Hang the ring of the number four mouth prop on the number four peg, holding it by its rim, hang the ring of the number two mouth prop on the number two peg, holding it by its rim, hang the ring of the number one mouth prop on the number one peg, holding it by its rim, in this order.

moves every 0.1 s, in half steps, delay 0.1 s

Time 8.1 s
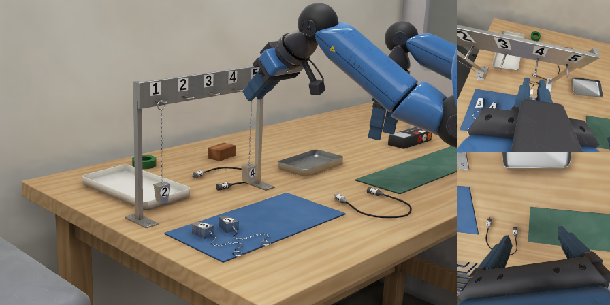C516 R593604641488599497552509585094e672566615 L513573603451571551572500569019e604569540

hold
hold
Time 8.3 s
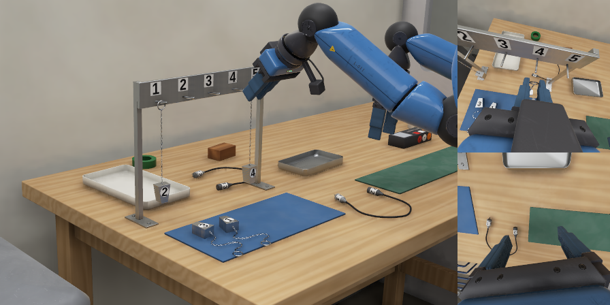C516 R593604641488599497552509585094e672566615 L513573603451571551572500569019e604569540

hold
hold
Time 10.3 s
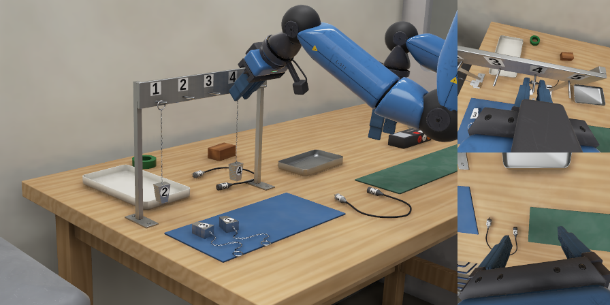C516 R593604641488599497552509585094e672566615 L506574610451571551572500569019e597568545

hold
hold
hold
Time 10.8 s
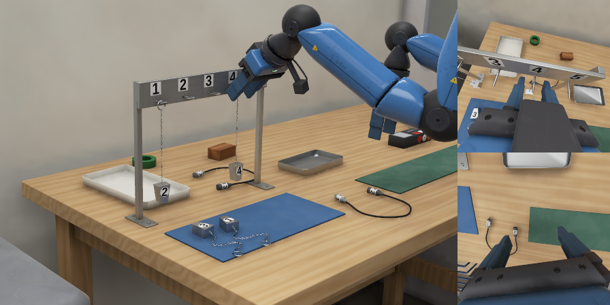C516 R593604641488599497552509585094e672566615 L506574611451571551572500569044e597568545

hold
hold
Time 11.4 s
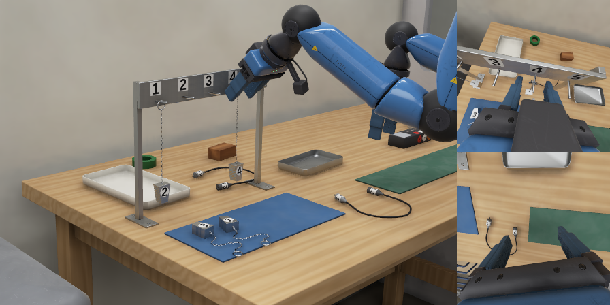C516 R593604641488599497552509585094e672566615 L506574611451571551572500569046e597568545

L524498471
L528498461
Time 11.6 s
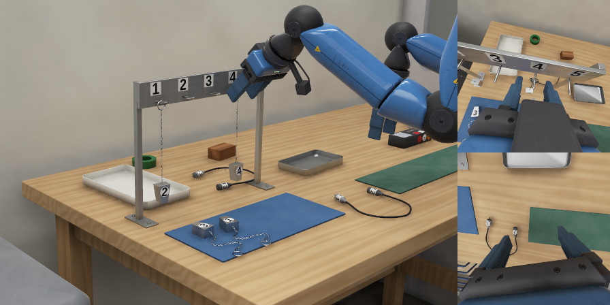C516 R593604641488599497552509585094e672566615 L508574609451571551572500569046e599568544

L515500452
L494502445
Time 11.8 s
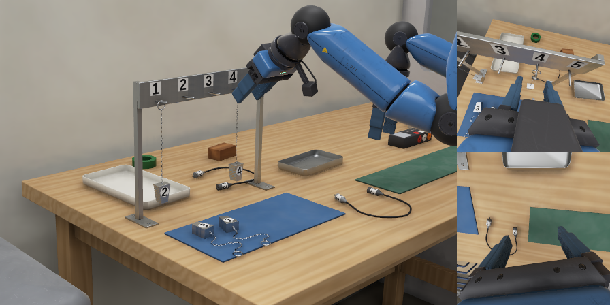C516 R593604641488599497552509585094e672566615 L511574605451571551572500569046e603569541

L464502436
L443502429
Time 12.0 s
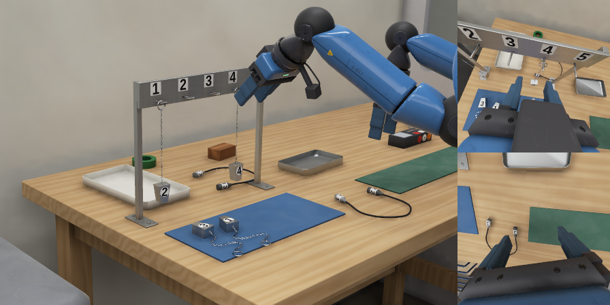C516 R593604641488599497552509585094e672566615 L510574598451571551572500569046e604569539

L432502426
L428502425500500498500
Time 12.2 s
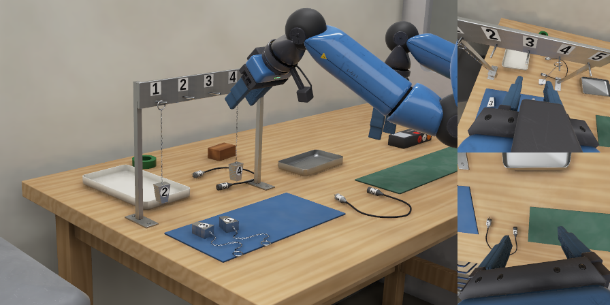C516 R593604641488599497552509585094e672566615 L504574591451570551572500569046e601569539

L428500425
L429500427
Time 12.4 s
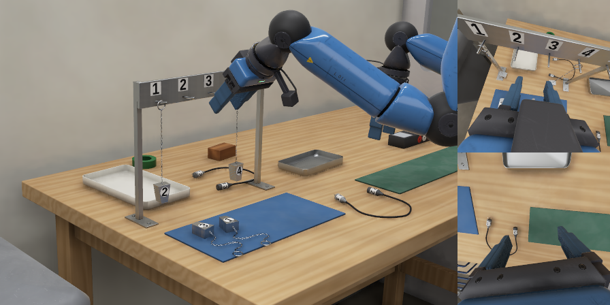C516 R593604641488599497552509585094e672566615 L496575582451571552572500569046e596568539

L434500434
L439500443
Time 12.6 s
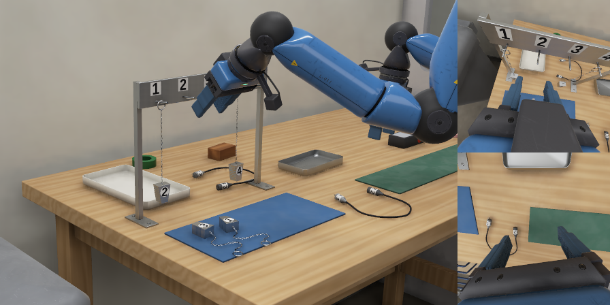C516 R593604641488599497552509585094e672566615 L488575574452571552573499569046e589566537

L451500463
L464500483
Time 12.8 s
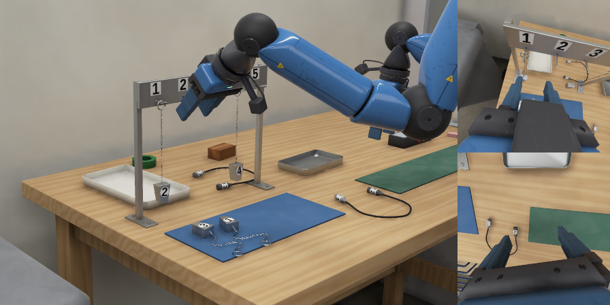C516 R593604641488599497552509585094e672566615 L481575568452571552573499569046e583564536

L478498501
L486498510
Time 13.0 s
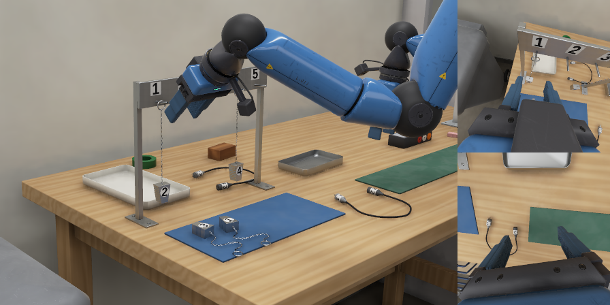C516 R593604641488599497552509585094e672566615 L477575565452571552573499569046e580563535

L493498509
hold
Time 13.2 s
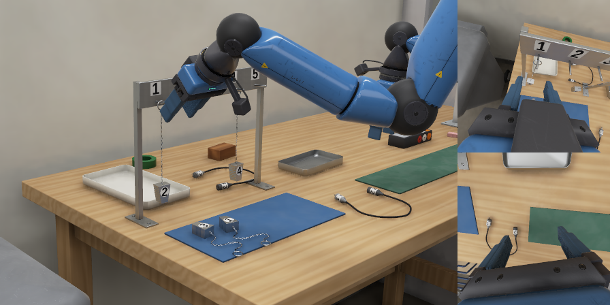C516 R593604641488599497552509585094e672566615 L475575566452571551572499569046e578562535

hold
hold
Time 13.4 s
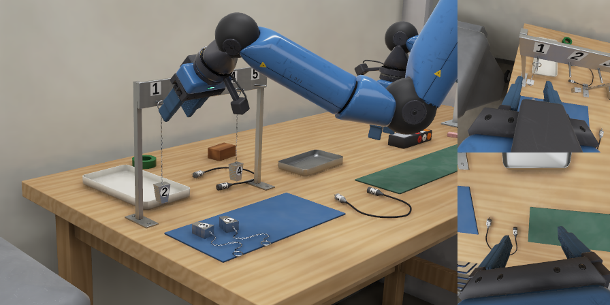C516 R593604641488599497552509585094e672566615 L475575567451571551572500569046e578562535

L495500505
L490500513
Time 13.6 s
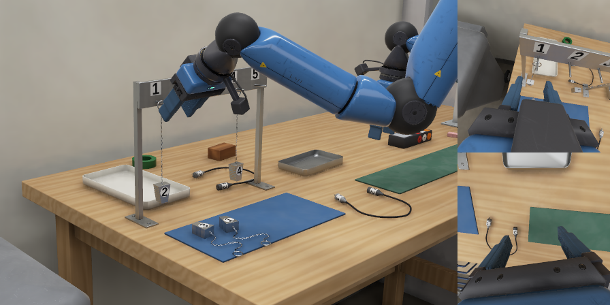C516 R593604641488599497552509585094e672566615 L475575567451571551572500569046e578562535

L483498520
L478498525
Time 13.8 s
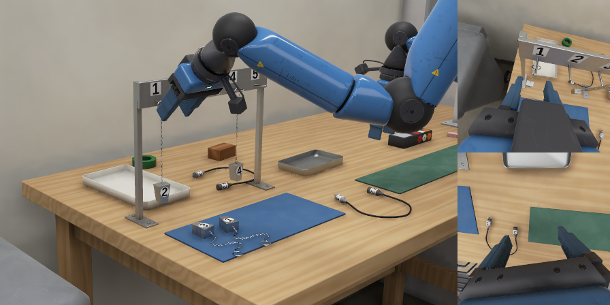C516 R593604641488599497552509585094e672566615 L473575569452571551572499569046e577562536

L479498523
L481500520
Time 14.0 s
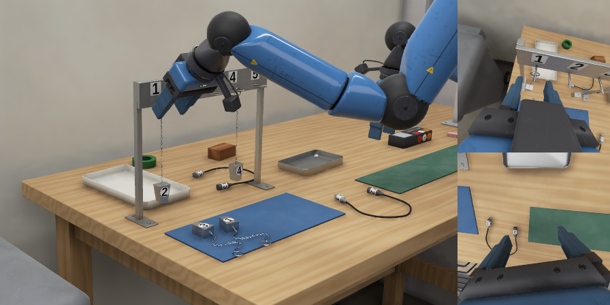C516 R593604641488599497552509585094e672566615 L471575572452571551572500569046e575561537

L484500516
L488498512
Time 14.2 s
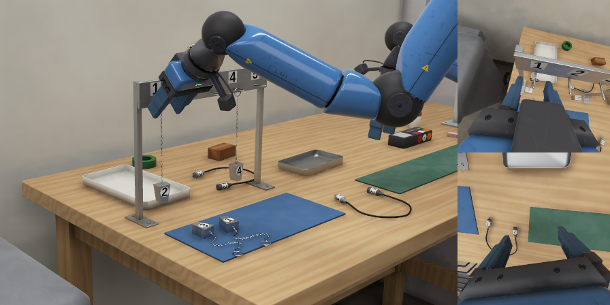C516 R593604641488599497552509585094e672566615 L468575574452571551572500569046e573560538

L495498507
hold
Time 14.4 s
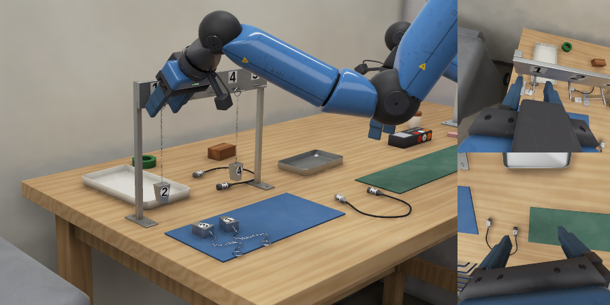C516 R593604641488599497552509585094e672566615 L467575575452571551572500569046e572559538

hold
L500500498500500502460
L500500498500500502460
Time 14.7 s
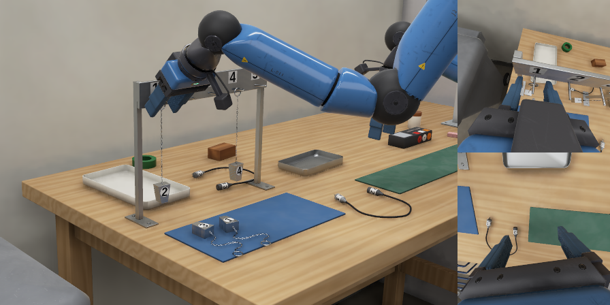C516 R593604641488599497552509585094e672566615 L467575575451571551572500569046e571559539

L500498500500500500460
hold
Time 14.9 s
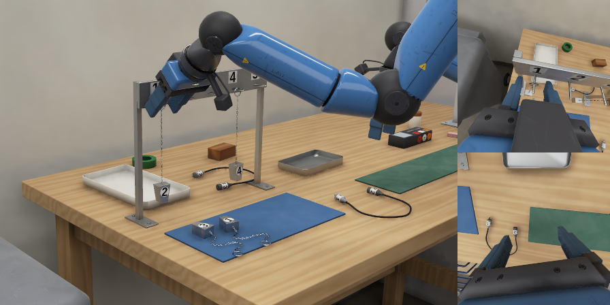C516 R593604641488599497552509585094e672566615 L467575575451571551572500569046e572559539

L502500500
L502500500500500500468
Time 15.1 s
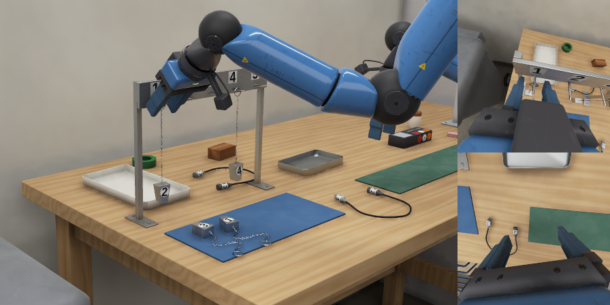C516 R593604641488599497552509585094e672566615 L467575575451571551572500569032e572559539

hold
hold
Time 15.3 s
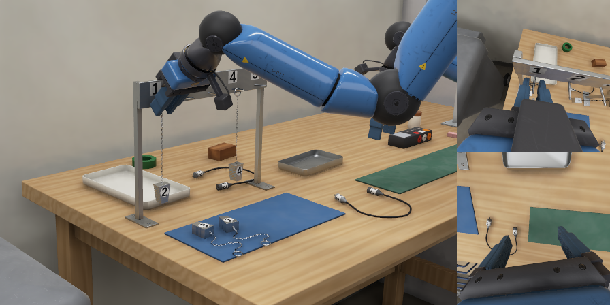C516 R593604641488599497552509585094e672566615 L467575575451571551572500569019e572559539

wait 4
L502496498
L505494497
L507492491
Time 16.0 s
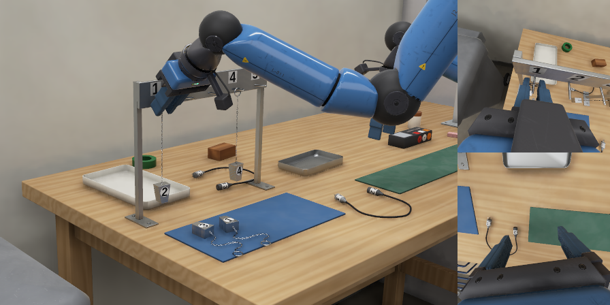C516 R593604641488599497552509585094e672566615 L468575575451571551572500569019e572559539

L512492486
L514494484
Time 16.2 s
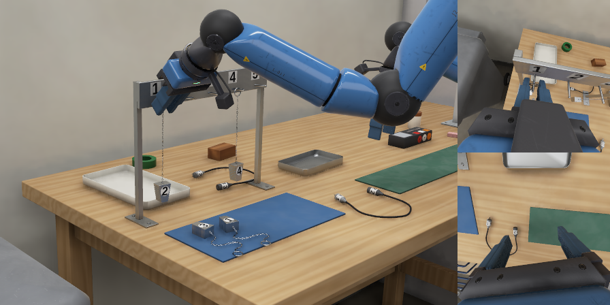C516 R593604641488599497552509585094e672566615 L468574574451571551572500569019e572559538

L516494484
L516494486
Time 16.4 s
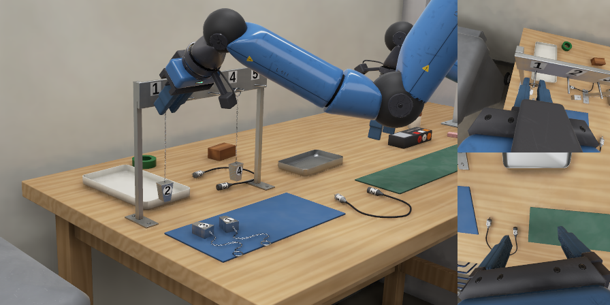C516 R593604641488599497552509585094e672566615 L470574572451571551572500569019e573560538

L518496488
L525498495
